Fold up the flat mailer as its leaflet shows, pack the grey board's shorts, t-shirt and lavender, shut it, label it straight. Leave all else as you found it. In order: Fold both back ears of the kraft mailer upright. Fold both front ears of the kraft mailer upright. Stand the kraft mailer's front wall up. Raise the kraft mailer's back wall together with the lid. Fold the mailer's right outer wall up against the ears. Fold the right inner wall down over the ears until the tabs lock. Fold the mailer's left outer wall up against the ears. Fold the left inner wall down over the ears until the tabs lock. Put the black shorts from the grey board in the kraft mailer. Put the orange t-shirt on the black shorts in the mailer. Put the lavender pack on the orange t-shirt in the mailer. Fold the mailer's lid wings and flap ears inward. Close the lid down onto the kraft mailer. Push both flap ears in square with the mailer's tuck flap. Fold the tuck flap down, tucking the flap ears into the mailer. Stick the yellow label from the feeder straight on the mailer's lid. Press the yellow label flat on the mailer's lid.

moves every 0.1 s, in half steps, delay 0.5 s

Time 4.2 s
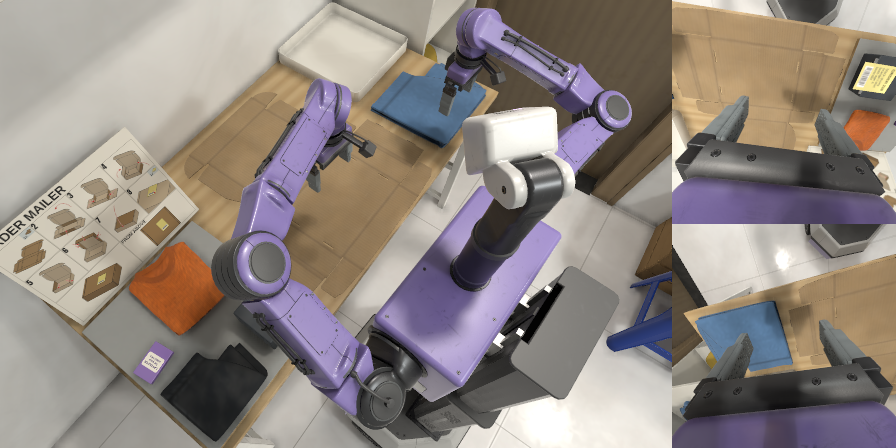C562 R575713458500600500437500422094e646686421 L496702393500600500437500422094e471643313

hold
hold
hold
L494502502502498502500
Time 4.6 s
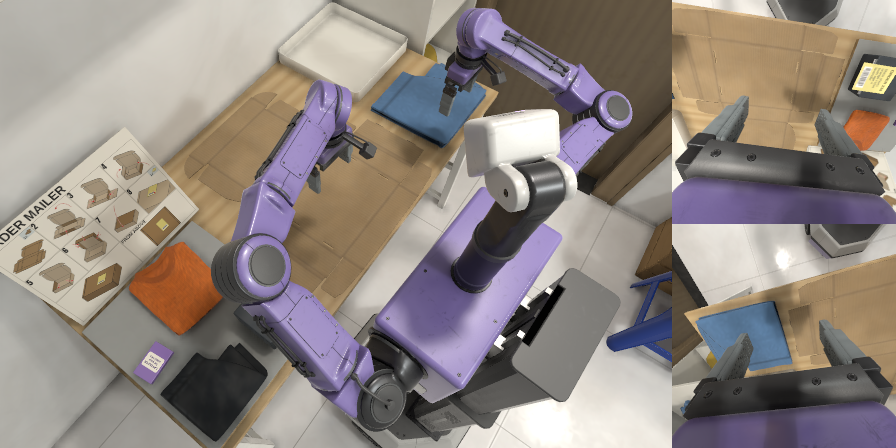C562 R575713457500600500437500422094e646686422 L496702392500600500437500422094e471643312

L486506506504494504500
L474512511508488506500
L462518517512482508500
L447524523518476510500
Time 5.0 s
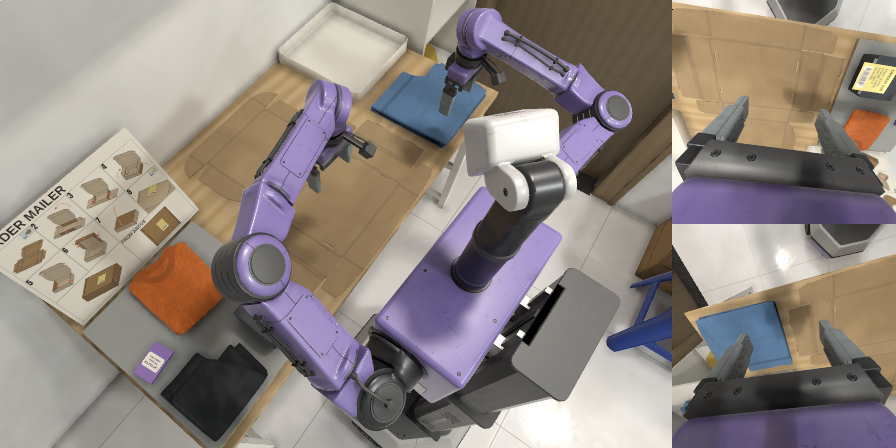C562 R575713457500600500437500422094e646686422 L496702393500600500437500422094e471643313

L435528527524472513500
L425532532528468515500
L417532538534464515500e468524483
L411530546542462515500
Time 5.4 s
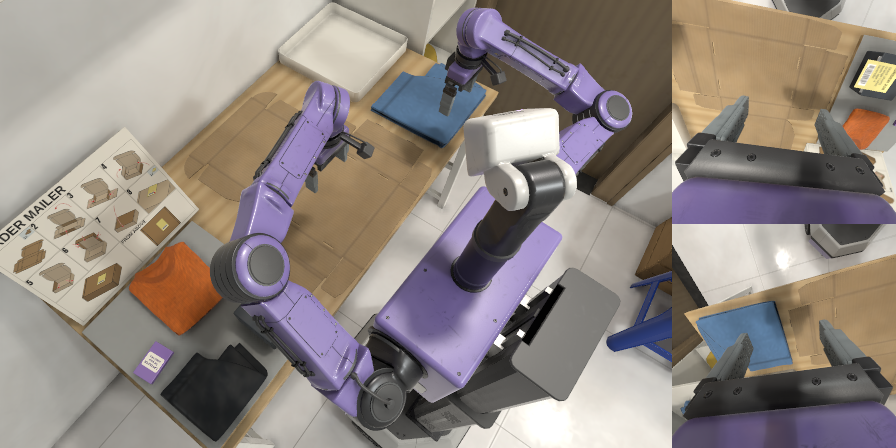C562 R575713457500600500437500422094e646686421 L493703394497600503440501420094e470643312

L407528554550460513500
L407520564556462511500
L410508574564468507500
L418492586572476506500
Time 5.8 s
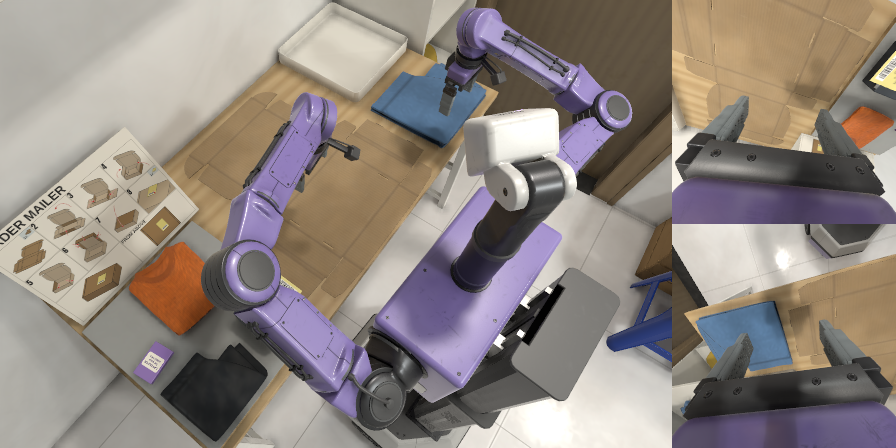C562 R575713457500600500437500422094e646686421 L482708399488598515455508411094e467645310

L430474598580486502500e470534485
L448452607586498498500e476532491
L474436609586514496500e480532498
L502428602580530494500e482536502
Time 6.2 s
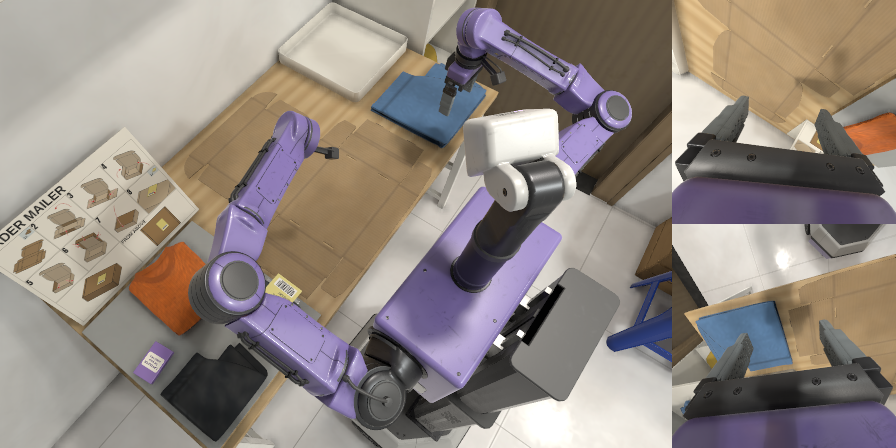C562 R575713457500600500437500422094e646687422 L466713409475589538475532409094e461650307

L532432587568544492500e486536508
L555450565554556491500e488538510
L573480540536564491500e488540510
L582516514516568492500e488542510
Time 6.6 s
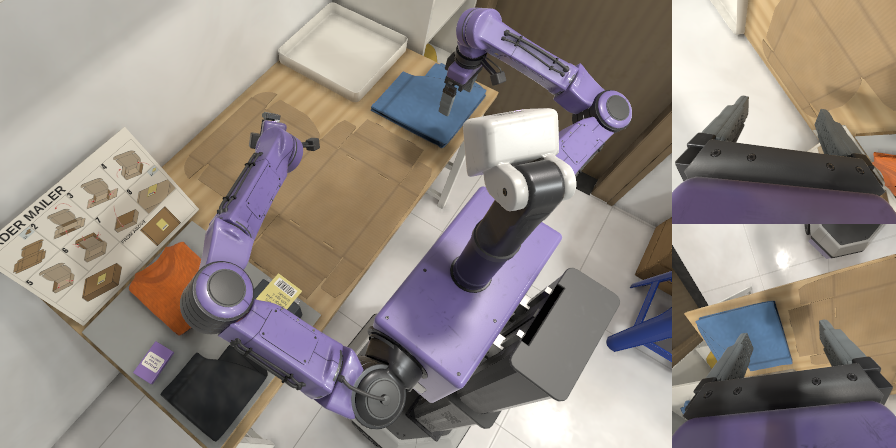C562 R575713457500600500437500422094e646686421 L454708426471563572482570431094e456655305

L580552490494568494500e488542510
L569586468476564499500e490540510
L549616447458558503500e492538510
L524638429444548509500e494536510
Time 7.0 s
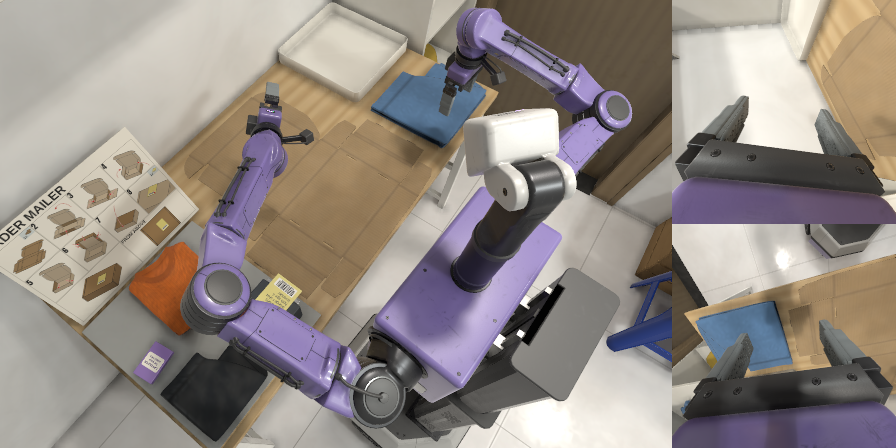C562 R575713457500600500437500422094e646686421 L460697441495531595473591469094e454661307

L496648416434538515500e496536510
L470652407427526522500e498532508
L446646401427514528500e498528510
L428634400427504532500e500526510
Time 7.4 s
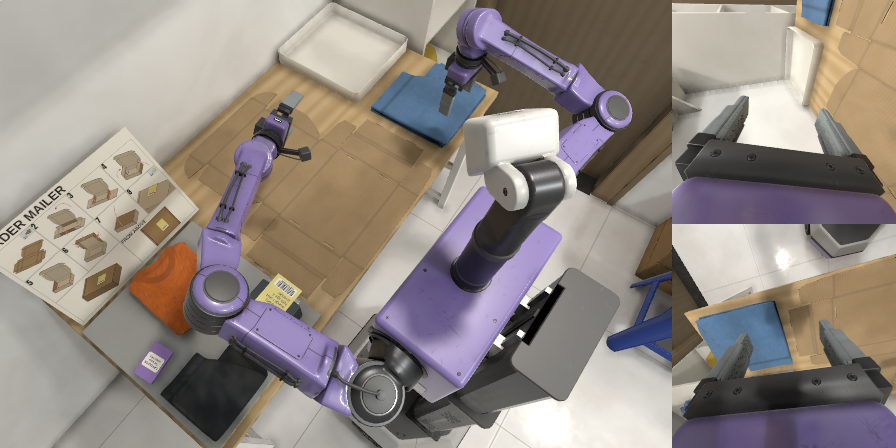C562 R575713457500600500437500422094e646686421 L473707439533534588466591478094e452667308

L416616400431498534500e500524506
L410598406437492537500e502520510
L408578414445488537500e502516508
L414560424453488537500e502514506
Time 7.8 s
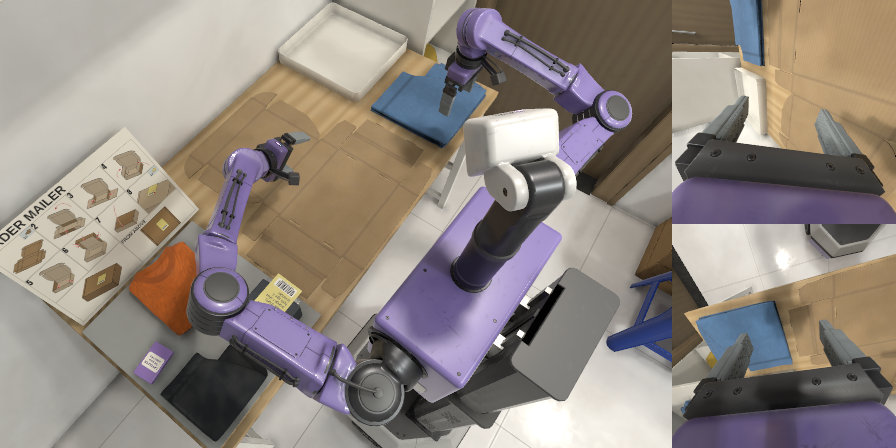C562 R575713457500600500437500422094e646686421 L472732424545566561452575454094e451674310

L423544434461488533500e502512508
L435530449469490527500e502510504
L451520461478492522500e502506504
L469510475486494514500e500508502
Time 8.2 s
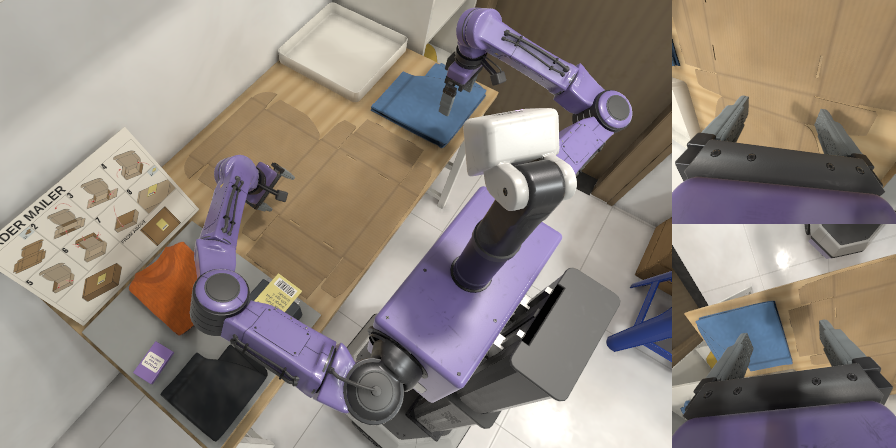C562 R575713457500600500437500422094e646686421 L458751408528591530441541431094e451678311

L484506488e502500502
L494502496498498504500e500502502
hold
hold
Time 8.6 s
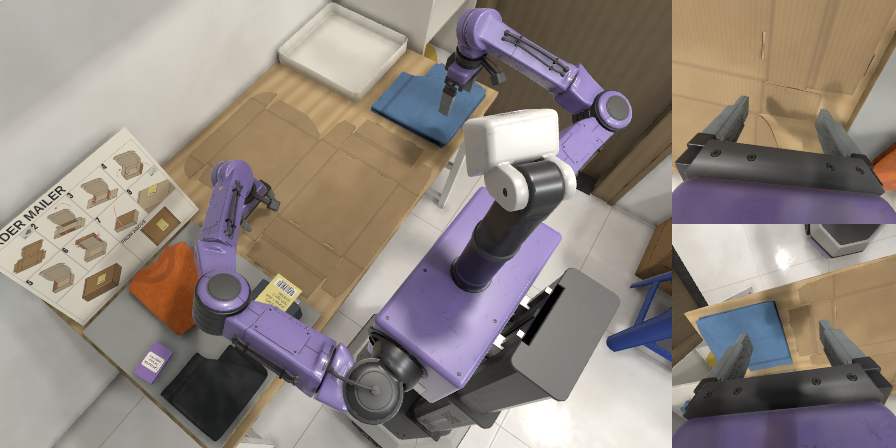C562 R575713457500600500437500422094e646687422 L445759397509599510441513420094e451680311

hold
R460522511 L500536500
R421544524498498502496 L500566500
R389562536 L500566500
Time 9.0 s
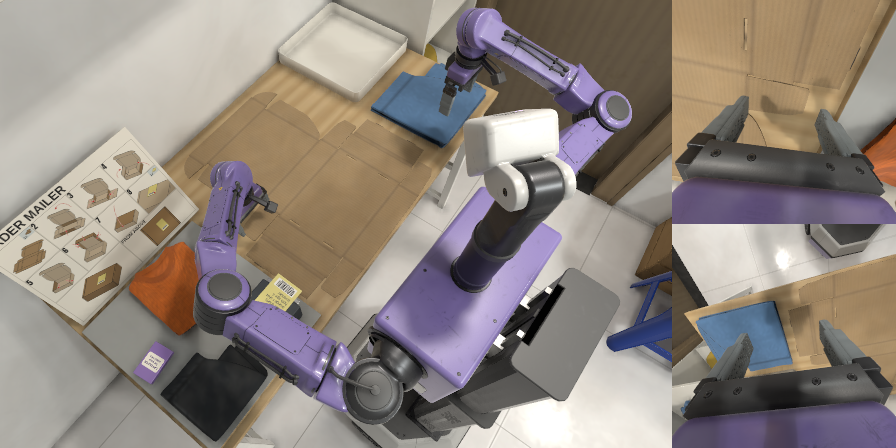C562 R575713457500600500437500422094e646687422 L442760395504600506442507419094e451681312

R379568539498496502496 L498538502
R379568537498496502500
R381566535498496504496
R381566535
R381566537500498504496
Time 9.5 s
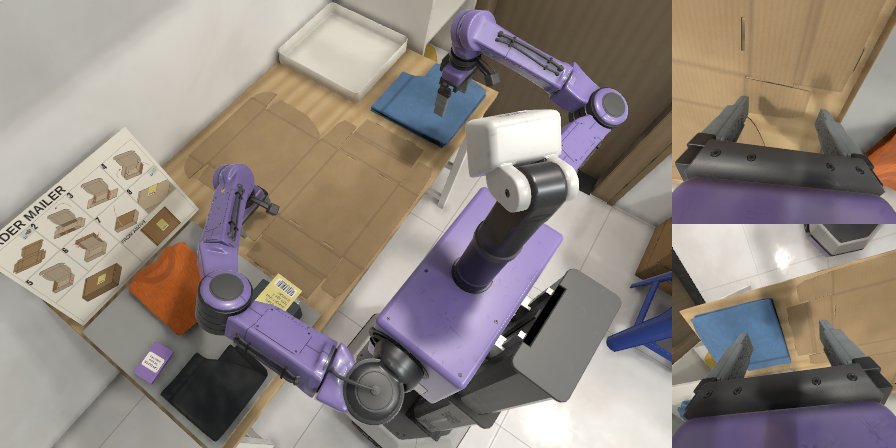C562 R570716458500600500437500422090e642687425 L443765394504600506442507419094e451684313

R379566537500498504500e393522536 L500500500e500498500
R381568537500496504496e389528530 Le498504500
R385572537e383536521
R391578540500498504497
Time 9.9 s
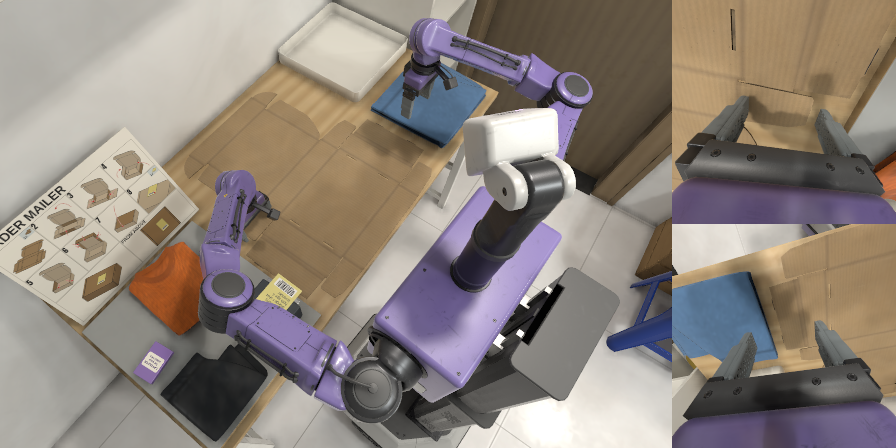C562 R549727465499600497439497421082e627687437 L442770395504600506442507419094e451686313

R403588544500498504500
R419602546500498504500
R441614545
R459618537500498502500e428550482 L500502500
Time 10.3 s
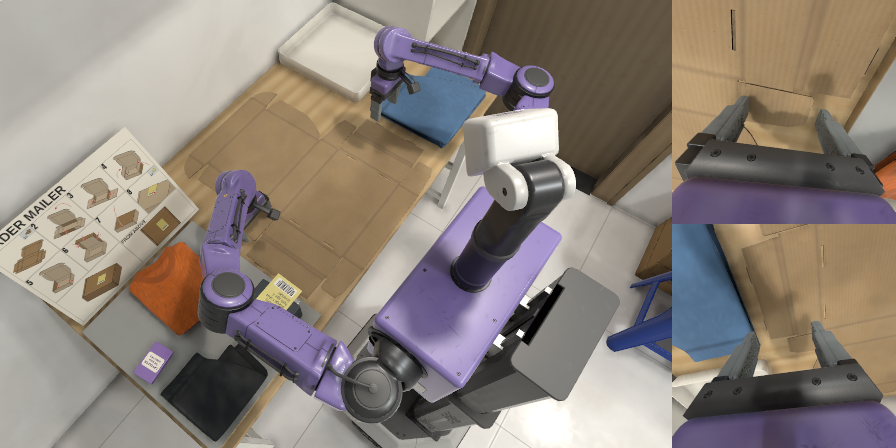C562 R529739472498600496440495420074e608690444 L442770395504600506442507419094e451685313

R479594524 L500510500
R492564512 L500518500
R498538506 L500524498
R500528502 L500524498
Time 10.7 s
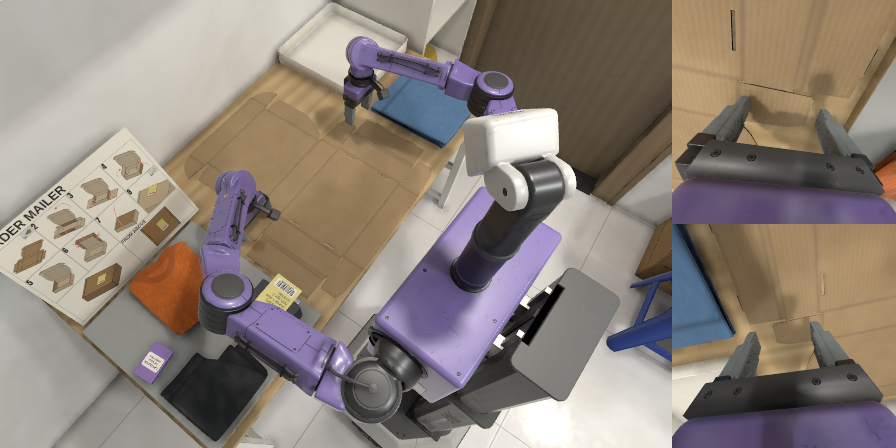C562 R512754479497600494441494419071e588696445 L442770395504600506442507419094e451686313

R500518500502500502500 L500518498
L500514500
R500512500
hold
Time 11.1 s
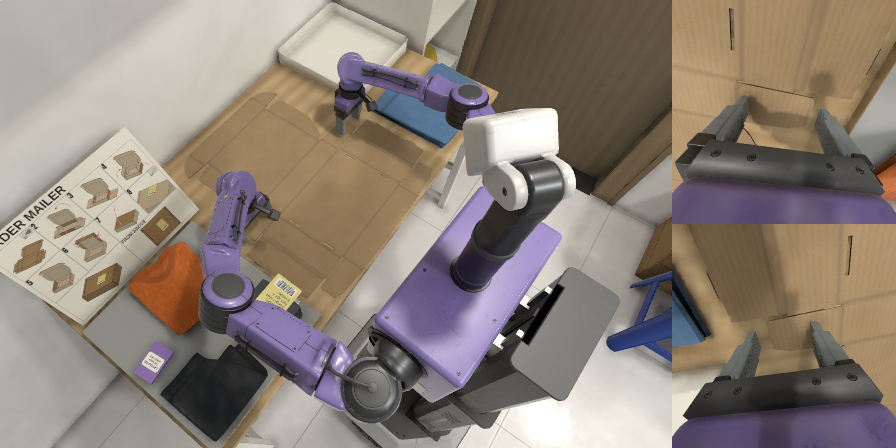C562 R507770484497600493442493419071e578703442 L442771395504600506442507419094e451687314

hold
R492510492 L504510504
R486506484 L508508508
R481504476 L512504512
